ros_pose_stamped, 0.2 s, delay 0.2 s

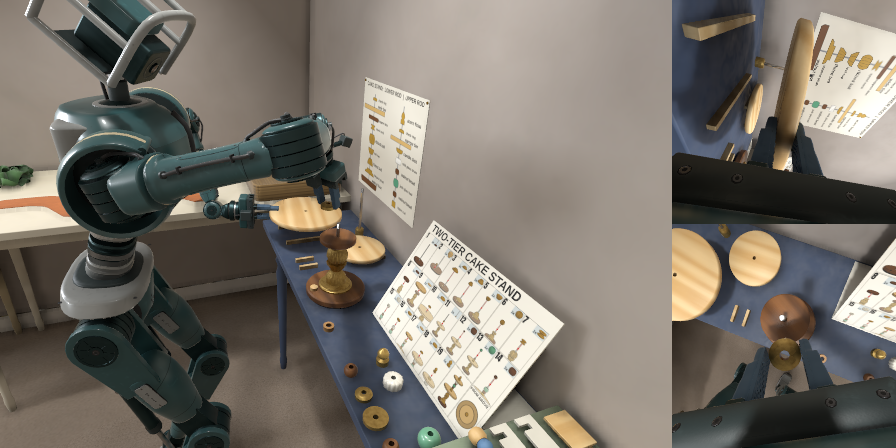R 466 -2 306, 26 23 -94, 64 -77 -2, 37. L 375 380 104, 98 -20 -2, 2 0 100, 18. Base. Camera 230 -950 735, 24 86 -45, 97 -24 4
right_pose: {position: {x: 0.4661, y: -0.0024, z: 0.3059}, orientation: {x: -0.927, y: -0.332, z: -0.162, w: 0.067}}
right_gripper: {position: 0.0368}
left_pose: {position: {x: 0.3748, y: 0.3799, z: 0.1041}, orientation: {x: 0.551, y: 0.455, z: 0.441, w: 0.542}}
left_gripper: {position: 0.0179}
base: {forward: 0.0000, left: 0.0000, turn_left: 0.000}

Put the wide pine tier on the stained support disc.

right_pose: {position: {x: 0.4658, y: -0.0026, z: 0.3065}, orientation: {x: -0.927, y: -0.332, z: -0.162, w: 0.067}}
right_gripper: {position: 0.0248}
left_pose: {position: {x: 0.3963, y: 0.3444, z: 0.1691}, orientation: {x: 0.601, y: 0.368, z: 0.363, w: 0.610}}
left_gripper: {position: 0.0068}
base: {forward: -0.0001, left: 0.0000, turn_left: 0.000}
